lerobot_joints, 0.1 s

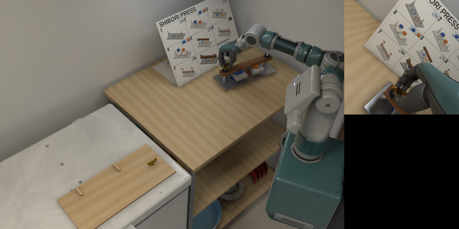R joints 97 101 -97 88 83 -53 10, 430 -621 104, 2 0 -100, 94 -35 1, 7, tips 15 36 124, 24 59 125, 6 57 125, -10 43 56, -22 42 51. Torso joints 656. Base. Camera 117 753 1179, 27 -66 -70, -92 -38 0
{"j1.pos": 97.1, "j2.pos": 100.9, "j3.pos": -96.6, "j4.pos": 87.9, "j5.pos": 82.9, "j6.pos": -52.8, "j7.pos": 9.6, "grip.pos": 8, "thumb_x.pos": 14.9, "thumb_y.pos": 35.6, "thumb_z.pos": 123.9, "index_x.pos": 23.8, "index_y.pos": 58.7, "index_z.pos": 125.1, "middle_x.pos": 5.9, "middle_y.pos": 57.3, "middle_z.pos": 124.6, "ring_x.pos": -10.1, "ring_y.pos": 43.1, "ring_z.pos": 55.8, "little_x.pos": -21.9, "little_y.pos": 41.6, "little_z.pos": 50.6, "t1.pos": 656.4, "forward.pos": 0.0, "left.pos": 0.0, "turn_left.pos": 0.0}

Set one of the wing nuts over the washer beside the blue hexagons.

{"j1.pos": 96.9, "j2.pos": 100.8, "j3.pos": -96.8, "j4.pos": 87.8, "j5.pos": 83.0, "j6.pos": -52.3, "j7.pos": 9.6, "grip.pos": 0, "thumb_x.pos": 16.6, "thumb_y.pos": 46.9, "thumb_z.pos": 120.4, "index_x.pos": 22.6, "index_y.pos": 52.0, "index_z.pos": 123.0, "middle_x.pos": 5.7, "middle_y.pos": 52.6, "middle_z.pos": 122.8, "ring_x.pos": -10.2, "ring_y.pos": 42.8, "ring_z.pos": 55.8, "little_x.pos": -21.2, "little_y.pos": 40.8, "little_z.pos": 51.2, "t1.pos": 656.4, "forward.pos": 0.0, "left.pos": 0.0, "turn_left.pos": 0.0}
